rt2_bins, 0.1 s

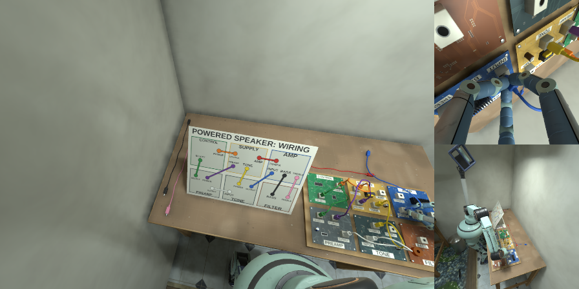R 327 -445 60, 48 43 -76, 58 49 65, 3, tips 0 -4 143, 11 5 145, -11 6 145. Base. Camera 36 225 754, 53 11 -84, 20 -98 0

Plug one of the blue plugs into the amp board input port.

0 128 128 128 128 128 128 233 128 128 128 128 128 128 129 128 127 128 128 128
